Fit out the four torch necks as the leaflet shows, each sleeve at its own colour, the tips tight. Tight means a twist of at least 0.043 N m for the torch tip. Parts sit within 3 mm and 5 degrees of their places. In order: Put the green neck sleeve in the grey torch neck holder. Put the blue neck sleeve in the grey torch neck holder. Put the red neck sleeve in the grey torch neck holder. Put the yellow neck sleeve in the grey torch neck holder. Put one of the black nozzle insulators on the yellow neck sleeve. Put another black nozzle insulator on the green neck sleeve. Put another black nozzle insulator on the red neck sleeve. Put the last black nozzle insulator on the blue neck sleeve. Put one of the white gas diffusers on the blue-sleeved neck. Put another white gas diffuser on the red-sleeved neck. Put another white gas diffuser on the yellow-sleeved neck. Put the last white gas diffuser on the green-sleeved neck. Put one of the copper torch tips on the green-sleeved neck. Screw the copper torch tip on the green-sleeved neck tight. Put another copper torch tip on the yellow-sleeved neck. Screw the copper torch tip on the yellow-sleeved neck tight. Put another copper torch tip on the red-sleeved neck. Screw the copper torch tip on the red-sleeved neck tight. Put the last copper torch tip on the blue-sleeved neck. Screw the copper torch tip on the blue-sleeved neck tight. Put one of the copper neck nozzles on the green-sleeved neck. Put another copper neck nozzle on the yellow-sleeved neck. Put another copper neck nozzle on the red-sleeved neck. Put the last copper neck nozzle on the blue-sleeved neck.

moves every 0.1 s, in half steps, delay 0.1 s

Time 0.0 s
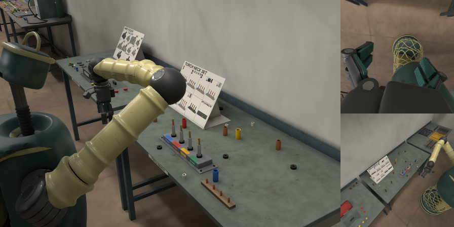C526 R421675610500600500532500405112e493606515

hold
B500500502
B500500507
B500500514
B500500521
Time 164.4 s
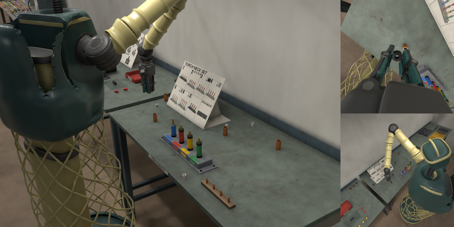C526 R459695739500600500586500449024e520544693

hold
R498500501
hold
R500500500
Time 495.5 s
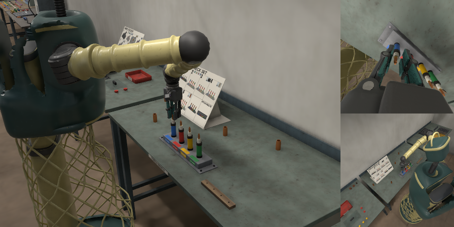C526 R495703669500600500584500445025e516590564

R496498501500458500490
R496498501500474500500
R496500501500484500486
R498500501500492500500e499506498
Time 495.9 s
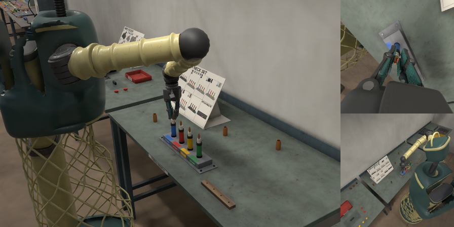C526 R494703669500600500596500473010e516587566

hold
hold
hold
R502500499500510500500
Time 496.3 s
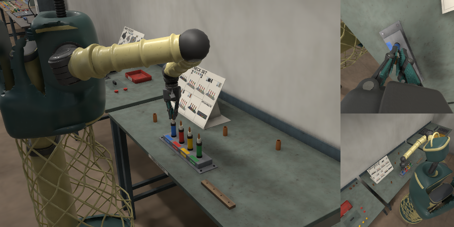C526 R494703669500600500597500475008e516588566

R502500499500520500500
R504500499500530500500
R504498499500540500500
R504500499500552500500
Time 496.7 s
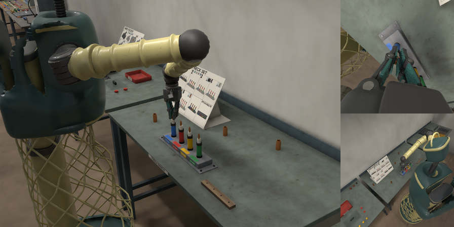C526 R494703669500600500591500458008e516588565

R506500498500560500500e501512491
R505500496500562500500
R505500496500562500500
R505500496498562501500e497510491
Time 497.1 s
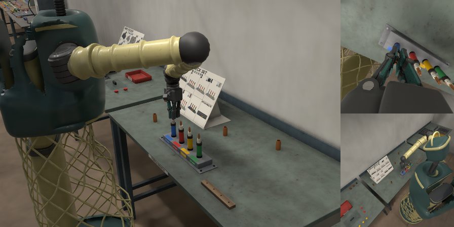C526 R495703668500600500563500422008e516590563

R502500495498562501500
R502498495499562498500
R502498495499562498500e500510487
R502498495500562500500
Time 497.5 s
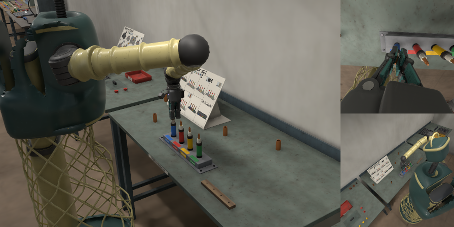C526 R496703667500600500520500402008e516592561

R500498494500562500500
R500498494500562500500
R498498494500562500500
R498498494500562500500e498512490
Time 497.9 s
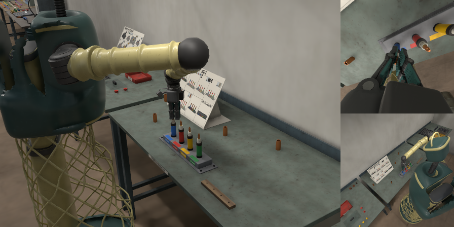C526 R495703665500600500472500404008e515594559

R498498494500562500500
R496500495500562500500
R496498495498562501500e497512492
R494498496498562501500
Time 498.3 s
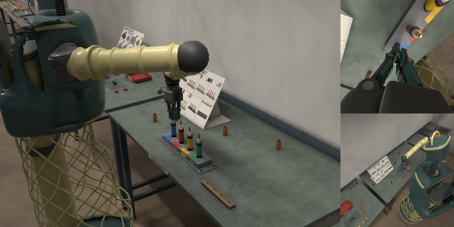C526 R495703664500600500431500428008e515596557

R495498498500562500500
R495498498500562500500
R495500498500562500500e499514492
R494500500500562500500
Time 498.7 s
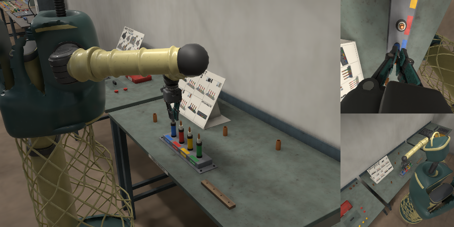C526 R494703664500600500405500468008e515598555

R494500500500564500500
R494500500500562500500e498514494
R494500500500562500500
R494500502500562500500
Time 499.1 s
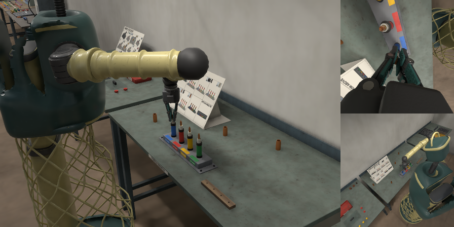C526 R492703663500600500401500516008e514601554

R494500502500562500500e502514499
R495500504500562500500
R495500504500562500500
R495500504500562500500
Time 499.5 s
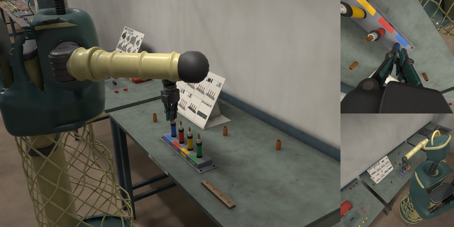C526 R491704664500600500420500560008e515604554

R496500506500562500500e499518498
R496500506500564500500
R498500505500564500500
R498500507500562500500
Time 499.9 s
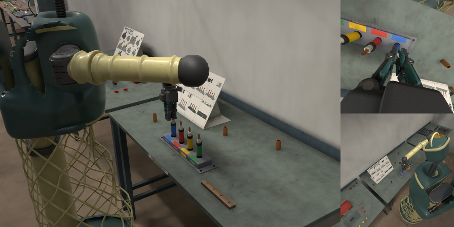C526 R490704665500600500458500591008e515607554

R498498507500562500500e500518500
R500498506500562500500
R500498506500562500500
R500500506500562500500
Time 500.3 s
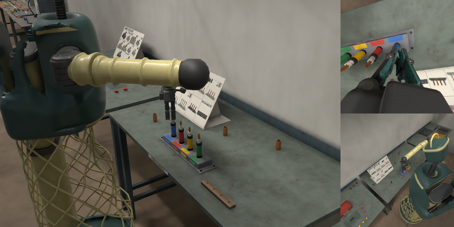C526 R490704667500600500505500600009e515611554

R500500506500562500500
R502500506500562500500
R502500506500560500500
R502500506499554498500
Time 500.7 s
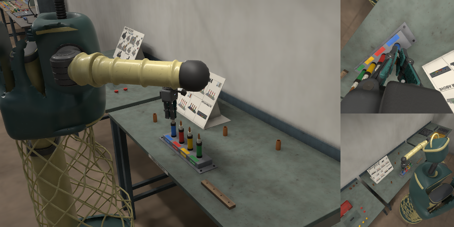C526 R490704668499600500550500586008e515612555

R503500503499546498500
R503500503500534500500e497526492
R501500502500524500500
hold
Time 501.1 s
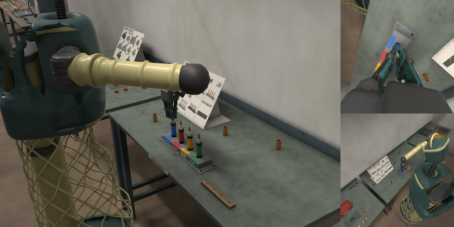C526 R491704668500600499575501566008e515615555

R500500500500504500500
hold
hold
R500500500500498500515
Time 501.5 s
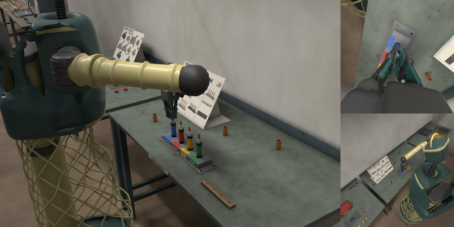C526 R491704669500600500577500563008e515616554

R500500500500498500513
hold
hold
R498498501500498500500
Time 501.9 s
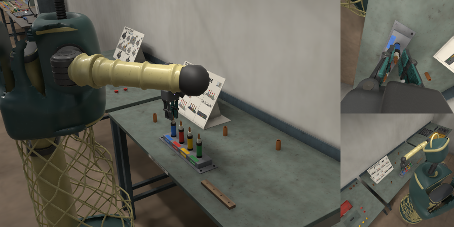C526 R491704668500600500577500564022e515616554

R498498501500484500500
R497500499500468500500
R497500497500448500500
R496500495500430500500e499488498
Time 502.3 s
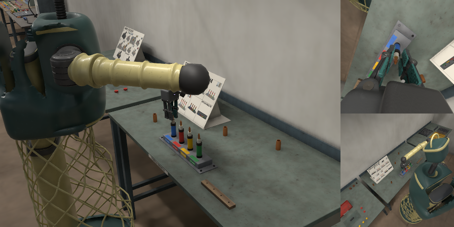C526 R491704668500600500564500577022e515615555

R495498493500414500500
R497498491500404500500
R498498490500400500500e498480494
R501500491500400500500
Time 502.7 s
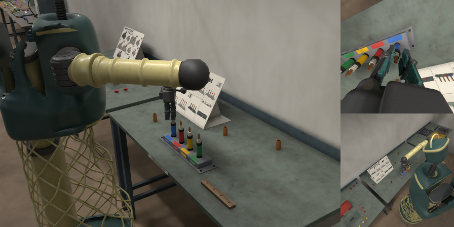C526 R490703666500600500502500600022e515611554

R504500492500400500500e499482496
R504502492500400500500
R505500492500402500500e497482497
R506498493500404500500
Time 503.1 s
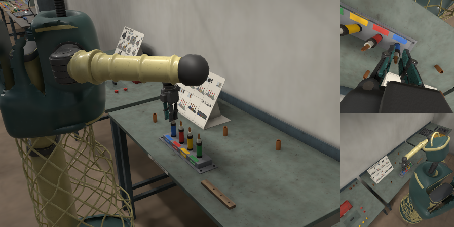C526 R491704664500600500432500573022e514607553

R507498495500404500500e497482499
R510498498500404500500
R511500500498404501500e500484504
R509500501498404501500
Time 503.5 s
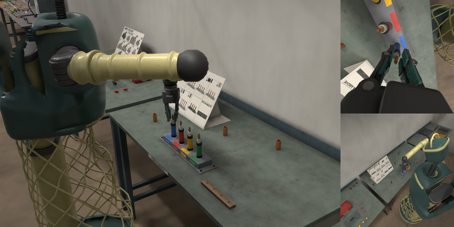C526 R493703663500600500400500508022e514603553

R508498504500404500500
R508498505500404500500e503484508
R507500506500402500500
R505500507500400500500
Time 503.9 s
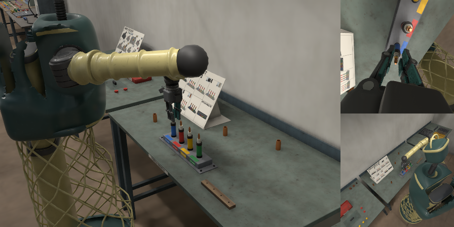C526 R494703664500600500421500438022e514599555

R505500509500400500500e505488513
R503500509500400500500
R502502510500400500500e504488516
R500502511500400500500
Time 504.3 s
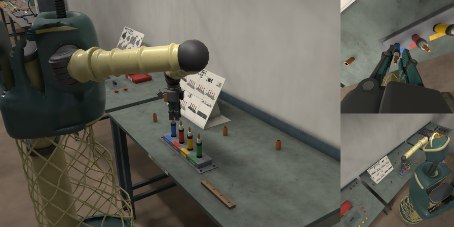C526 R496704666500600500487500401022e515596558

R497498510500400500500e504488516
R497496510500400500500
R495500508500400500503e502490516
R494500507500406500500
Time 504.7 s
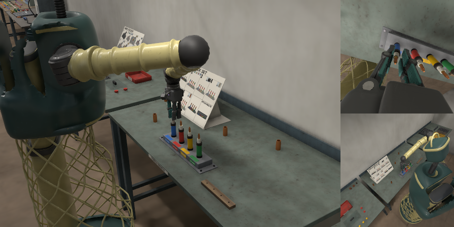C526 R495703668500600500560500420022e516593562

R493498505500416500493
R495498504500436500500e501492508
R494500502500458500492
R496500501500474500500
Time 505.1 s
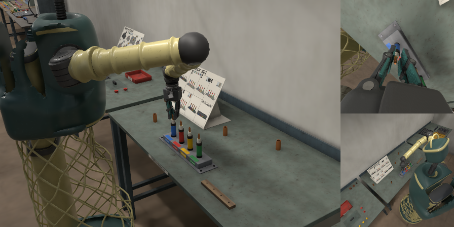C526 R494704669500600500594500465015e516591564

R498500501500484500485
R498500501500492500500
hold
hold
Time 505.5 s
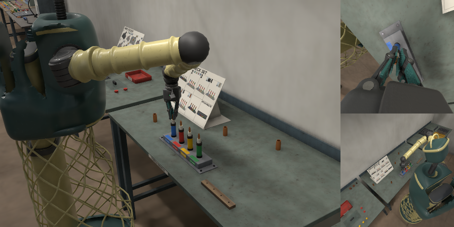C526 R494704669500600500597500475008e516590565

R500500500500510500500
R502500499500520500500
R502500499500530500500
R504498499500540500500e500510496
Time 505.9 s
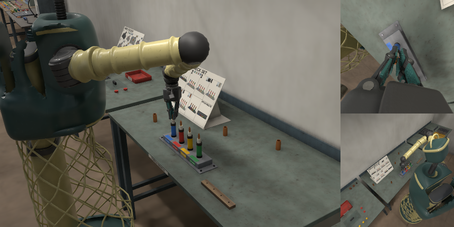C526 R494704669500600500594500465008e516590564

R504498499500552500500
R506500498500560500500
R505498496500562500500e499508492
R505498496500562500500
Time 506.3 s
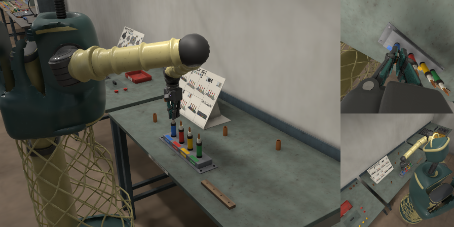C526 R495704668500600500572500430008e516592563

R505500496498562501500
R502500495498562501500e497510491
R502500495499562498500
R502500495499562498500
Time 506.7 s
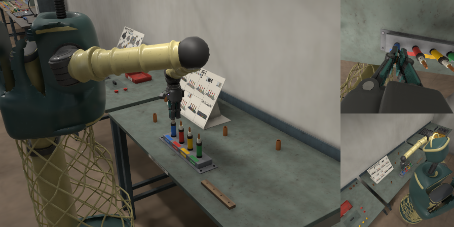C526 R496704667499600500531500405008e516594561

R500500496500562500500e498508490
R500500494500562500500
R500498494500562500500
R498498494500562500500e498510490
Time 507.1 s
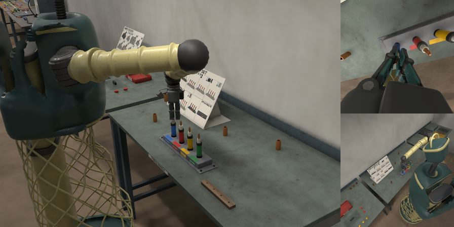C526 R496704666500600500484500401008e515595558

R498498494500562500500
R498498494498562501500
R496498495498562501500e497510492
R496498495500562500500
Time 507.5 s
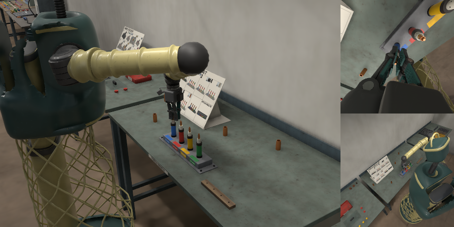C526 R495704664500600500440500420008e515597557

R496498495500562500500
R495498498500562500500e500510494
R495498498500562500500
R495498498500562500500
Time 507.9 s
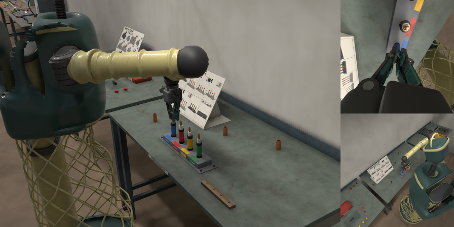C526 R494704664500600500410500457008e514600555

R493498498498562501500
R494498500498564501500e499514496
R494498500500564500500
R494498500502562499500
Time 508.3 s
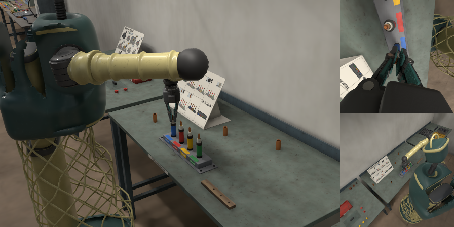C526 R493704663500600500400500505008e514602554

R494498502500562500500
R494498502500562500500e501514497
R494498502500562500500
R495498504500562500500
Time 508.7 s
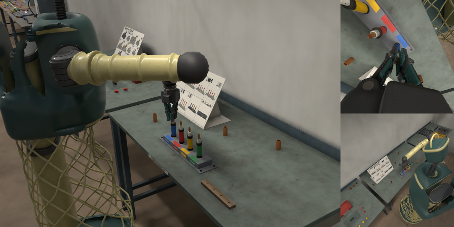C526 R491704664500600500414500550008e514604553

R495498504500562500500
R496498506500562500500e499516498
R496500506500562500500
R496500506500562500500
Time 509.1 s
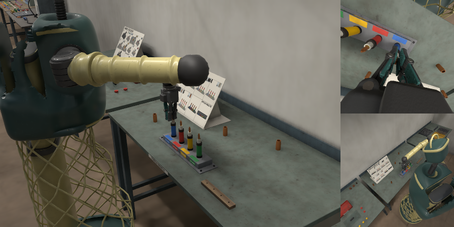C526 R490704665500600500447500585008e514607554

R498500505500562500500e502514499
R498500505500562500500
R498500507500562500500
R500498506500564500500
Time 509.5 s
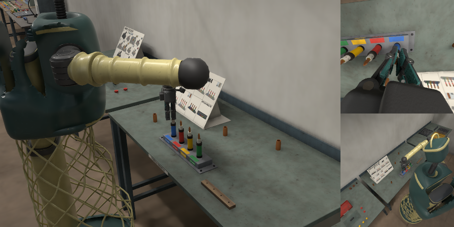C526 R490704666500600500492500600008e515610554

R500498506500562500500
R500498506500562500500
R502498506500562500500
R502498506500560500500
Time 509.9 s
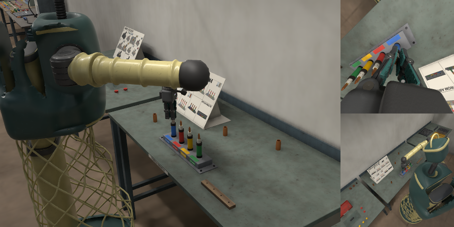C526 R490704667500600500540500592008e515612555

R502498506499554498500
R502498506499546498500
R501498504500534500500
R501498504500524500500
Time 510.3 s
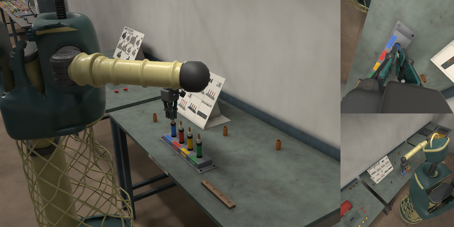C526 R491704668500600499572501570008e515613555

R501498502500512500500
hold
hold
R501498502500500500515
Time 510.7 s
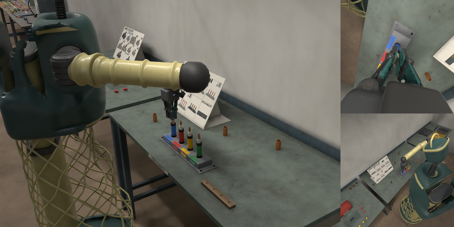C526 R491704668500600500577501564008e515614555

R501498502500500500513
hold
hold
R497500499500492500500
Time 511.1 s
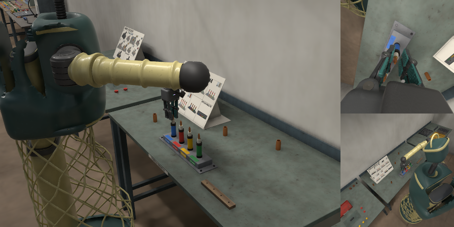C526 R491704669500600500577501564022e515614555

R497500497500476500500
R497500497500456500500
R496500495500436500500
R496500495500422500500
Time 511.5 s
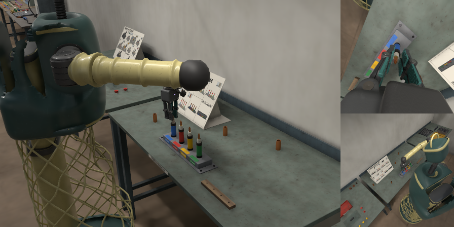C526 R491704668500600500559500581022e515612555

R495500493500410500500
R497500491500404500500
R498498490500402500500
R501498491500402500500
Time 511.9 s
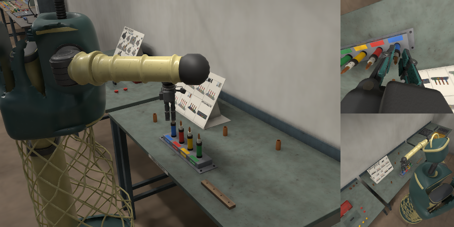C526 R490704666500600500493500600022e515607556

R504500492501404502500
R506500493501404502500
R506500493500402500500e495526481
R507498495500402500500
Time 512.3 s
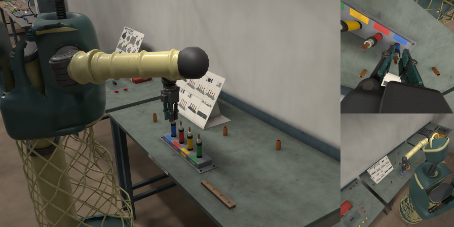C526 R491704664500600500427500568022e515601556

R509500495500404500500
R510498498500402500500e499482503
R507500502500402500500
R510498503500402500500
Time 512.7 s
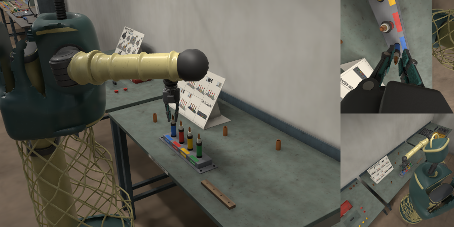C526 R493704663500600500400500499022e514602554

R510498503500404500500e503484508
R506500504500404500500
R507500506500402500500e502488512
R505500509500402500500
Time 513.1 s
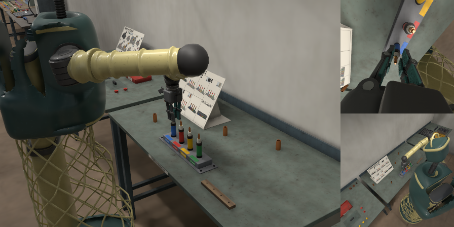C526 R495704664500600500427500431022e514598555

R505500509500402500500e503488514
R503500509500400500500
R500500511500400500500
R498498511500398500500e504488516
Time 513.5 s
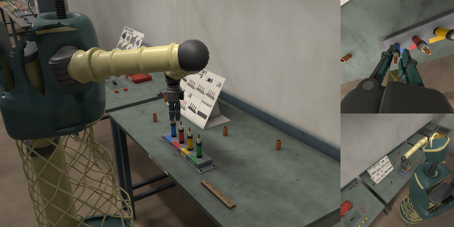C526 R496704666500600500495500400022e515596559

R497498510500398500500
R496500508500398500500
R495500508500398500503e503490514
R492500507500406500500
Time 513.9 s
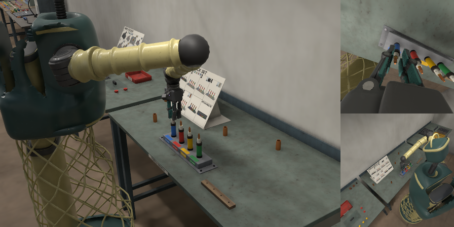C526 R495704668500600500567500426022e516592562

R491498505500416500494
R492498503500434500500
R494500502500456500495e501500502
R496500501500474500500
